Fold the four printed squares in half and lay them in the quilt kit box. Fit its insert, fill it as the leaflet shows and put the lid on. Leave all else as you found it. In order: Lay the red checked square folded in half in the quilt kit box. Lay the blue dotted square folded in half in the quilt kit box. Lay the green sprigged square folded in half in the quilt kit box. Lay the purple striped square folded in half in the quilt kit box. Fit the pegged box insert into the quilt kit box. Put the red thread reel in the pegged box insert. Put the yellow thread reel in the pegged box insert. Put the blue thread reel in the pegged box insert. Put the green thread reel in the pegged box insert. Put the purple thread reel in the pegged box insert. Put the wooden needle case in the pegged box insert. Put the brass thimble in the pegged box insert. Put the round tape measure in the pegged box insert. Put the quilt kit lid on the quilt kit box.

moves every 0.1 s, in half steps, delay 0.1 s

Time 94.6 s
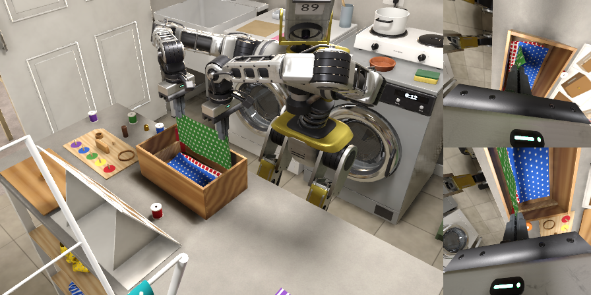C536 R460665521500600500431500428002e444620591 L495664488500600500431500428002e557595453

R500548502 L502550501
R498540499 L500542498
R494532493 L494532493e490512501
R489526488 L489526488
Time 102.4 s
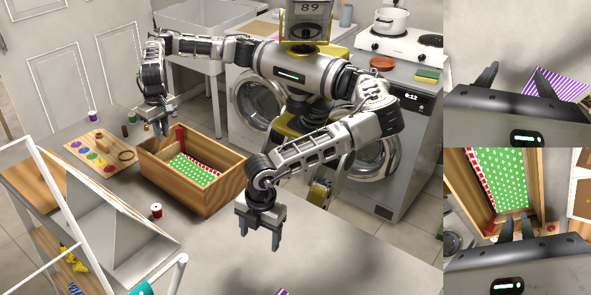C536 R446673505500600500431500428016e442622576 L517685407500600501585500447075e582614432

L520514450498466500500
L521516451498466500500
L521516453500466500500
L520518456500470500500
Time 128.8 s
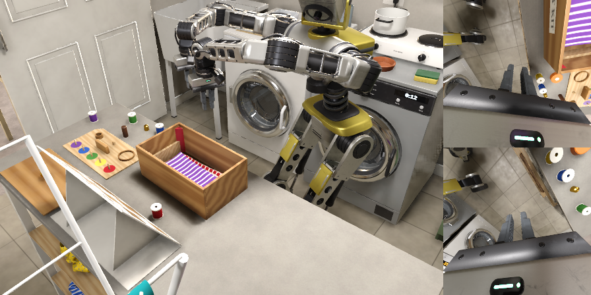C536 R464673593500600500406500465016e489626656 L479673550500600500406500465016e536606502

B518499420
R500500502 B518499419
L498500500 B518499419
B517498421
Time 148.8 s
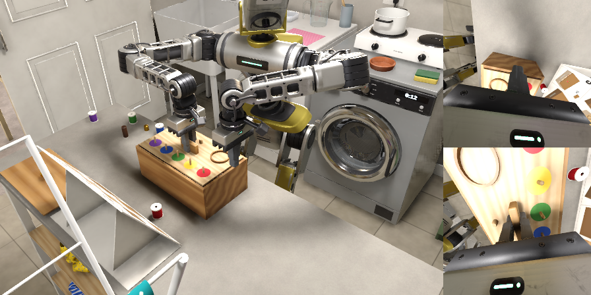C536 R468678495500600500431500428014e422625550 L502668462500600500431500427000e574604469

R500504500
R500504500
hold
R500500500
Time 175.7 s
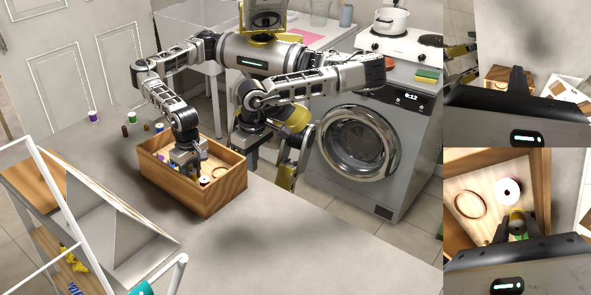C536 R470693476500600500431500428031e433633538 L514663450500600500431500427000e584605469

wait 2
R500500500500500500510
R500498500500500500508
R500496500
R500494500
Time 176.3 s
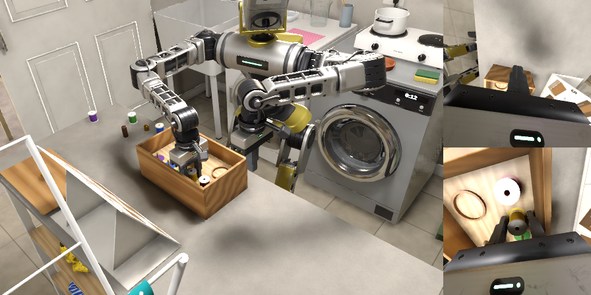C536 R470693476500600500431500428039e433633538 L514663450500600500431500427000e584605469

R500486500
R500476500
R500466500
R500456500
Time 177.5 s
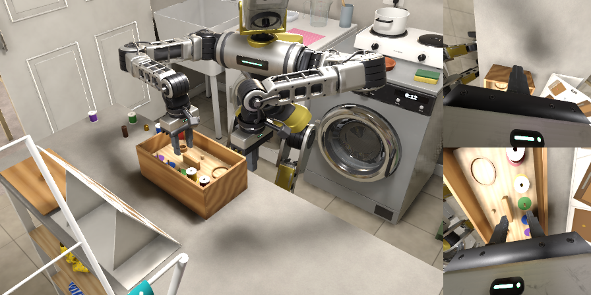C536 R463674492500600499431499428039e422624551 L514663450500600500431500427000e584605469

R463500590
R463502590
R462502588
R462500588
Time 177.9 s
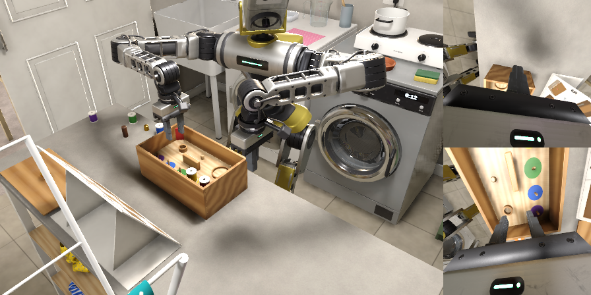C536 R455674512500600499431499428039e411624570 L514663450500600500431500427000e584605469

R463500590
R463502590
R463502590
R462500588
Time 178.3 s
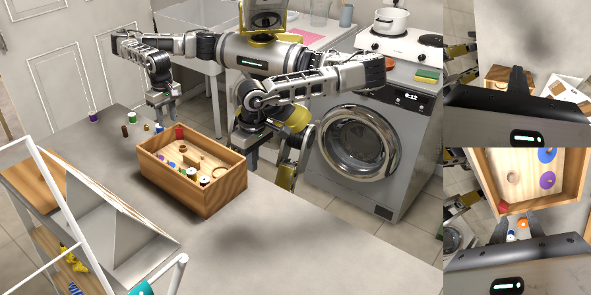C536 R446674531500600499431499428039e407627592 L514663450500600500431500427000e584605469

R462500588
R463500590
R462500588
R465504583
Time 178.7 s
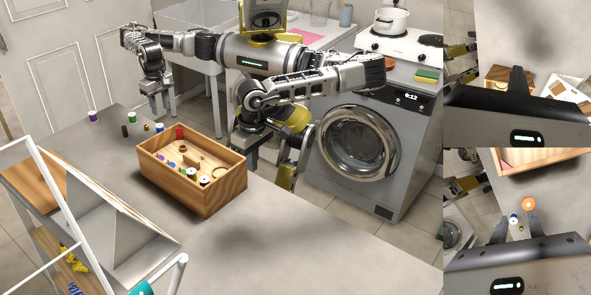C536 R438674551500600499431499428039e410631617 L514663450500600500431500427000e584605469

R474518562
R485534539
R492552517
R497564505
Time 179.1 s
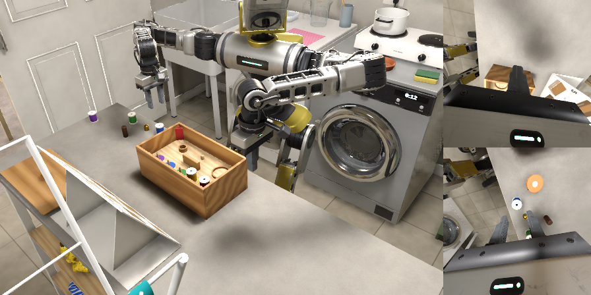C536 R432678565500600499431500428039e418634636 L514663450500600500431500427000e584605469

R500568500
R500564500
R500550500
R500534500
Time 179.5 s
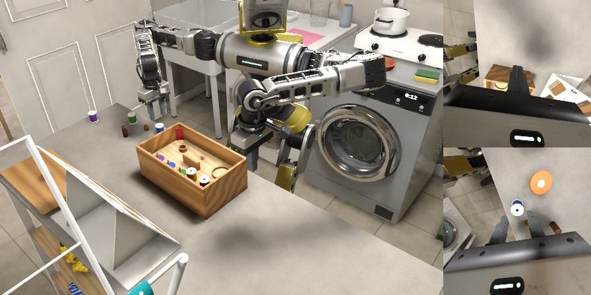C536 R432693566500600500431500428039e419634637 L514663450500600500431500427000e584605469

R500516498
hold
hold
hold
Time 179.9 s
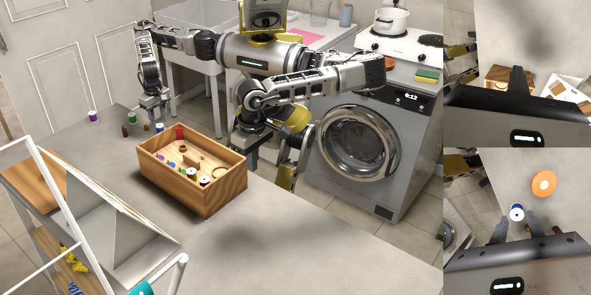C536 R432698566500600500431500428039e418634636 L514663450500600500431500427000e584605469

R500510500
R500520502
R500526500
R500528500
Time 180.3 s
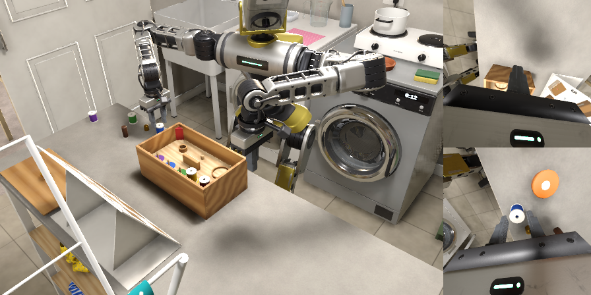C536 R432700566500600500431500428039e418635636 L514663450500600500431500427000e584605469

R500530500
R500530500
R500526500
R500520500
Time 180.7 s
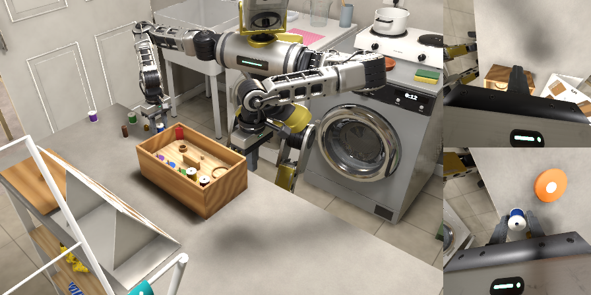C536 R432707566500600500431500428039e417635635 L514663450500600500431500427000e584605469

R500512502
hold
hold
hold
R501498498500500500494
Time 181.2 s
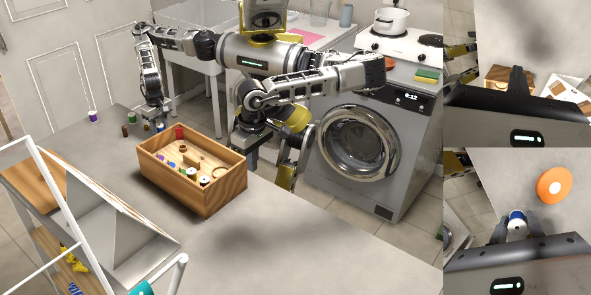C536 R432709566500600500431500428039e417635634 L514663450500600500431500427000e584605469

hold
R500500500500500500494
hold
R500500500500500500494
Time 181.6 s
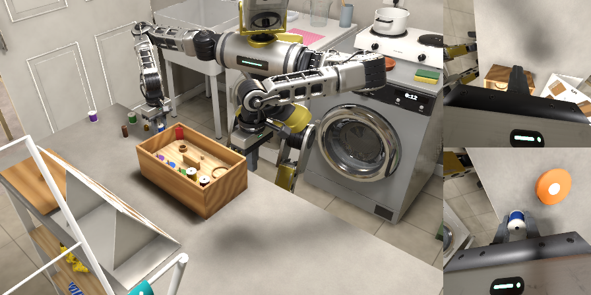C536 R432709566500600500431500428029e417635634 L514663450500600500431500427000e584605469

R500500500
hold
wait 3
R498486499
R497468497
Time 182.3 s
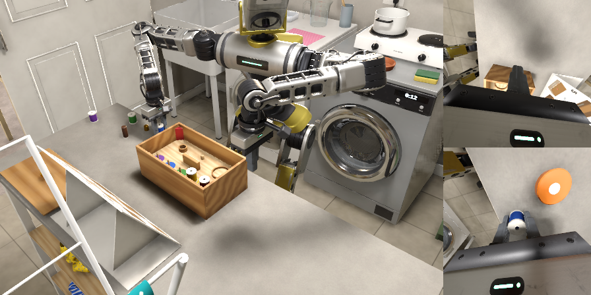C536 R432709566500600500431500428029e417635634 L514663450500600500431500427000e584605469

R497452495
R494440493
R495426495
R495416497
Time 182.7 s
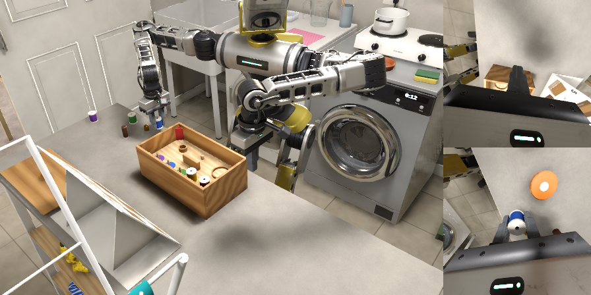C536 R431699565500600500431500428029e418634635 L514663450500600500431500427000e584605469

R498412499
R501416496
R507432480
R512452458
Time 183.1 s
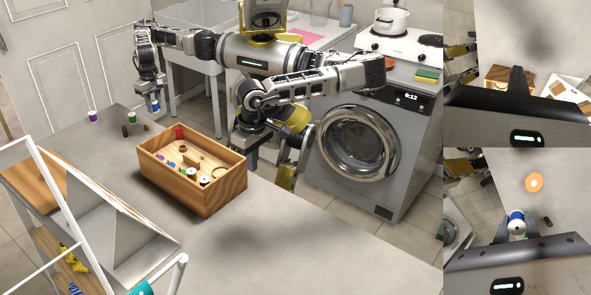C536 R430680564500600500431499428029e417633635 L514663450500600500431500427000e584605469

R518476432e460482415 Le500500500
R523494412
R524500405
R526502405
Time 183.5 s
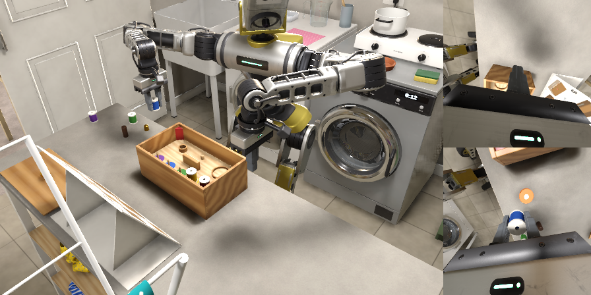C536 R434673550500600500431500428029e409630617 L514663450500600500431500427000e584605469

R526500405
R527500404
R528500406
R526500407e513488404
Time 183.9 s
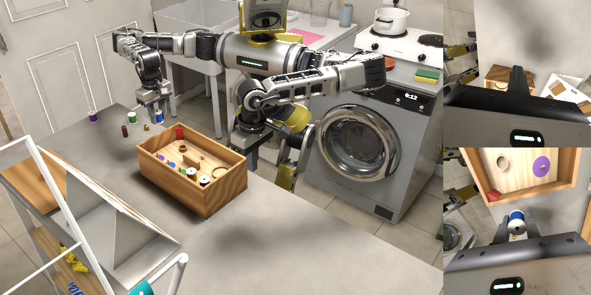C536 R440673529500600501431500428029e407627592 L514663450500600500431500427000e584605469

R526500405e520488406
R526500407e525492411
R524502414e529492420
R520504423e529498433
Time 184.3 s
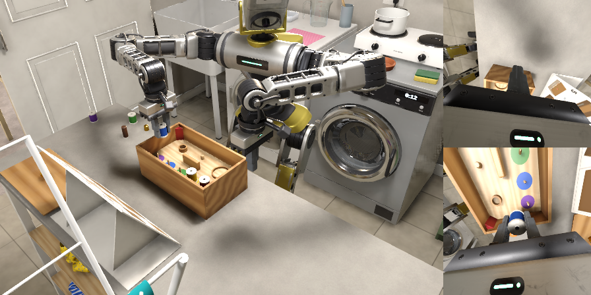C536 R446673508500600501431500428029e411625571 L514663450500600500431500427000e584605469

R513512447
R507524471
R501536489
R500540498
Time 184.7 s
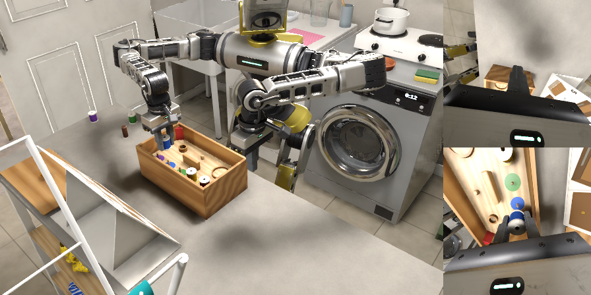C536 R450676496500600500431500428029e416626559 L514663450500600500431500427000e584605469

R498538500
R498530500
R500516500
hold
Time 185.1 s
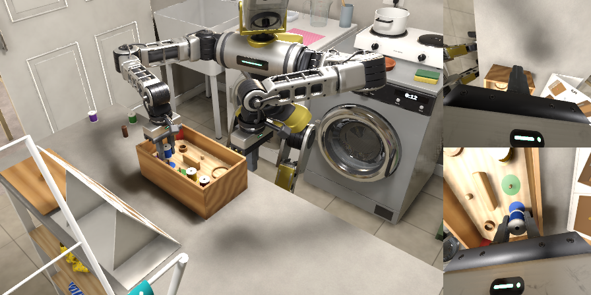C536 R450684496500600500431500428029e416630559 L514663450500600500431500427000e584605469

hold
R500506500
R500512500
R500514500
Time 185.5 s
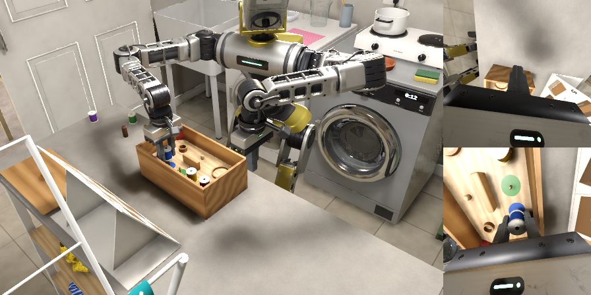C536 R450686496500600500431500428029e416630559 L514663450500600500431500427000e584605469

R500512500
R500510500
R500508500
hold
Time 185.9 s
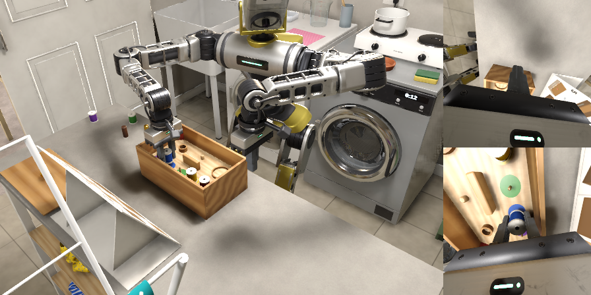C536 R450688496500600500431500428029e416631559 L514663450500600500431500427000e584605469

hold
hold
R500506500
R500514500
R500516500
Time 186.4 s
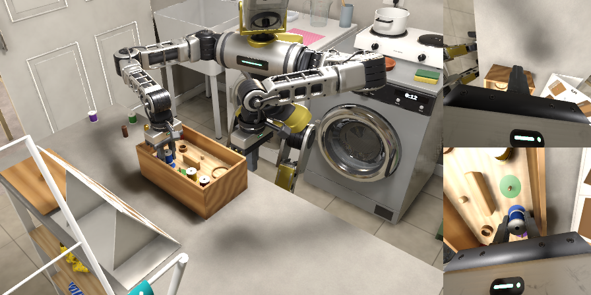C536 R450690496500600500431500428029e416632559 L514663450500600500431500427000e584605469

R500516500
R500514500
R500512500
R500508500
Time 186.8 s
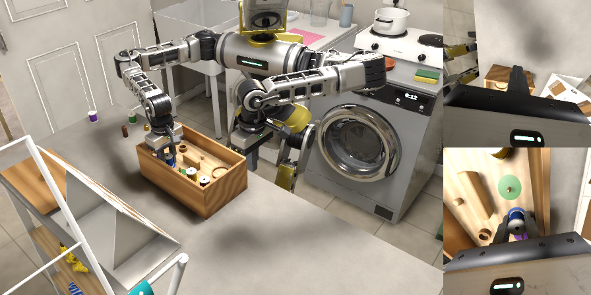C536 R450693496500600500431500428029e416634559 L514663450500600500431500427000e584605469

hold
hold
R500502500
R500500500
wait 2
R500498500500500500510
R500494500
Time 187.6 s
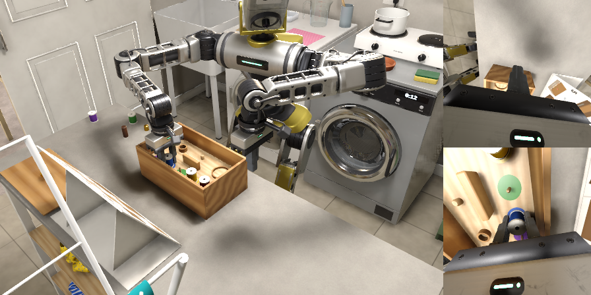C536 R450693496500600500431500428034e416634559 L514663450500600500431500427000e584605469

R500486500
R500478500e500484500
R500468500e500476502
R500458500 Le499500502
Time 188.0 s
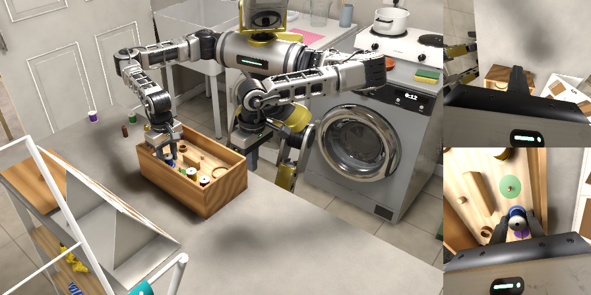C536 R450689496500600500431500428039e416632559 L514662450500600500431500427000e584605469

R500446502
R497436505
R485452524
R475468548
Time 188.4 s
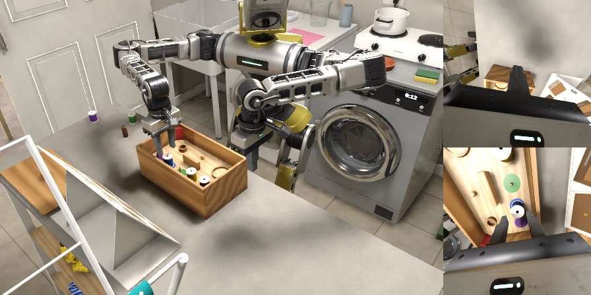C536 R449677497500600500431500428039e416626560 L514663450500600500431500427000e584605469

R466486568
R458496579
R455500584
R457500583
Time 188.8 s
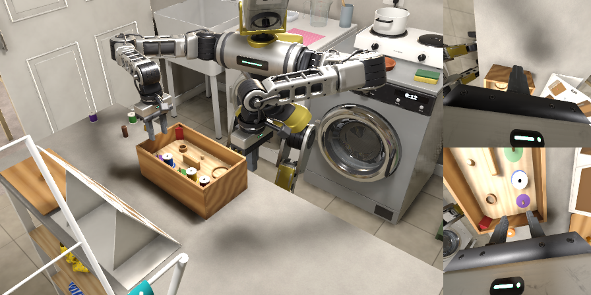C536 R441674512500600499431499428039e410625574 L514663450500600500431500427000e584605469

R457500583
R457500583
R455502584
R455502584
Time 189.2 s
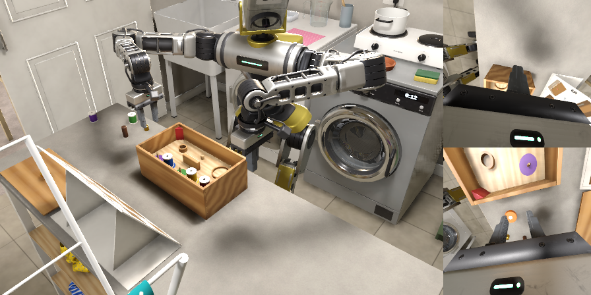C536 R431674531500600499431499428039e406628596 L514663450500600500431500427000e584605469

R457500583
R457498583
R457500583
R455500584
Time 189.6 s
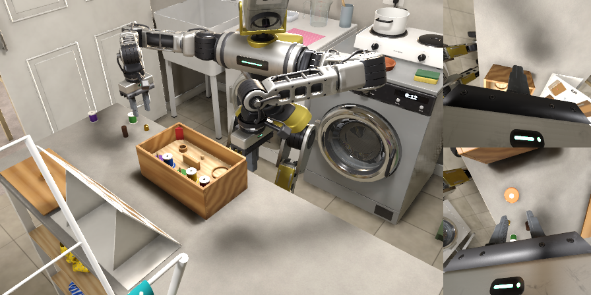C536 R421674549500600499431500428039e410631617 L514663450500600500431500427000e584605469

R455500584
R457500583
R457500583
R457500583e548518560
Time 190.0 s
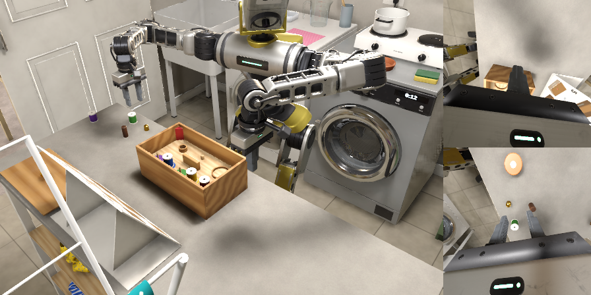C536 R411674568500600500431500428039e418634636 L514663450500600500431500427000e584605469

R457500583e549522556
R458504579e545518546
R469520557
R484538533
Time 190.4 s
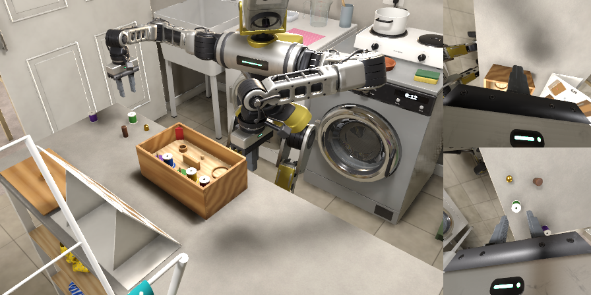C536 R402675586500600499431500428039e429638649 L514662450500600500431500427000e584605469

R493554512
R497564505
R500566500
R502562500
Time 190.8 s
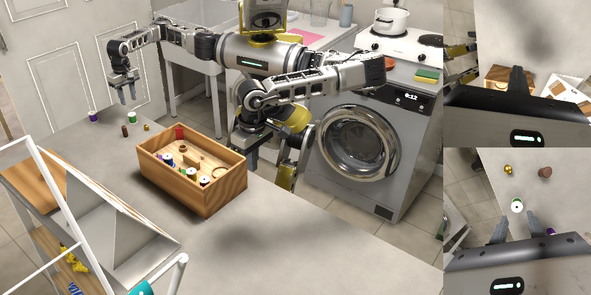C536 R400688588500600500431500428039e433638652 L514663450500600500431500427000e584605469

R500548500e500502498
R500532500e500506498
R500516498
hold
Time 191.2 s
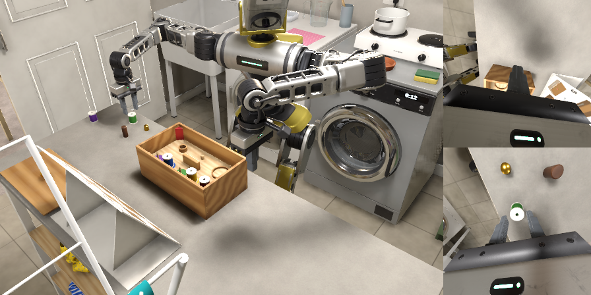C536 R400697588500600500431500428039e433638653 L514662450500600500431500427000e584605469

hold
hold
R500510500
R500520502
R500526502
